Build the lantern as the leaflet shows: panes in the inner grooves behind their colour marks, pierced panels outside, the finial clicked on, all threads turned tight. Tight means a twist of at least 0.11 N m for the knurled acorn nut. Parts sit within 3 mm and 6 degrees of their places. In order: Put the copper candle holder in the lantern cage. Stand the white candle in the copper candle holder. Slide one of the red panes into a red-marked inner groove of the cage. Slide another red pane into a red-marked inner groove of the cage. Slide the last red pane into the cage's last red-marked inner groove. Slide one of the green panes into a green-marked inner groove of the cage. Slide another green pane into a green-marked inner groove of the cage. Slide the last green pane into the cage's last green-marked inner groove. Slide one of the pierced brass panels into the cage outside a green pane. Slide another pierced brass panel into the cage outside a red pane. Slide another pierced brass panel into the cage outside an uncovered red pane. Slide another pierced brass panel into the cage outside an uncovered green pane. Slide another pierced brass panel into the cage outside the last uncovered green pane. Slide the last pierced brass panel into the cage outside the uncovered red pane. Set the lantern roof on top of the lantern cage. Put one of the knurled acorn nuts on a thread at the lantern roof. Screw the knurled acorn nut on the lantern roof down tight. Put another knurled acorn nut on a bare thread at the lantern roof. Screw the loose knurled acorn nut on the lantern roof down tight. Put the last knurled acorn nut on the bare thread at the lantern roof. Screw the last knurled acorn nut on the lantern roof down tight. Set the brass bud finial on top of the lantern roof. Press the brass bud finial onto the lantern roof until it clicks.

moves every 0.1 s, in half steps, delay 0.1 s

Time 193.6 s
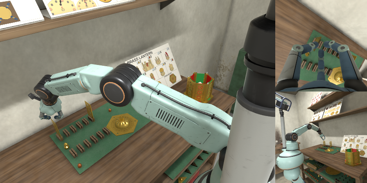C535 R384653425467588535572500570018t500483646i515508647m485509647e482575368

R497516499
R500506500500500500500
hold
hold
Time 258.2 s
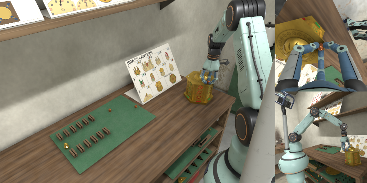C535 R595655493500600500454500411012t500486646i512507646m488507646e586543422

R500498500500612500500t500512494i485491491m515491491
R500500500500614500500t500514493i483490489m517489489
R500500500500614500500t500515492i481489488m519488487
R500498500500614500500t500516492i480489487m520488487
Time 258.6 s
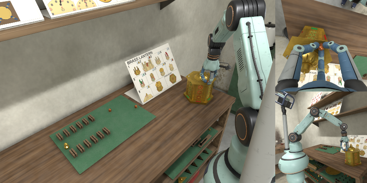C535 R595655493499600500405499468012t500486646i512507646m488507646e586543422

R498498501500614500500
R500498500500614500500
R500498500500616500500
R500498500500614500500
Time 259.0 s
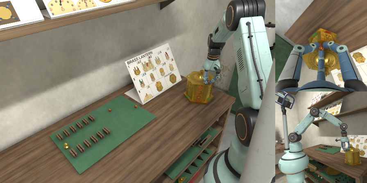C535 R595655493499600500414499552011t500486646i512507646m488507646e586543421

R500498500500612500500
R500498500500614500500
R500498500502616499500t500516491m519487487
R500498500502616499500
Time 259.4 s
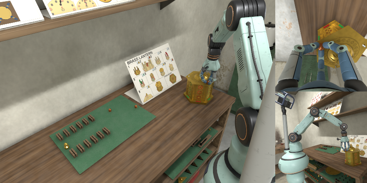C535 R595655493500600500484500599011t500486646i512507646m488507646e586543422

R500498500500614500500
R501498502500614500500
R500498500500616500500
R500498500502614499500
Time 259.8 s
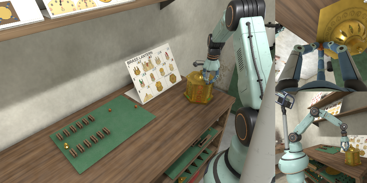C535 R595655493500600500565500576011t500486646i512507646m488507646e586543422

R500498500502614499500
R500498500502616499500
R500498500500614500500
R500498500501614502500
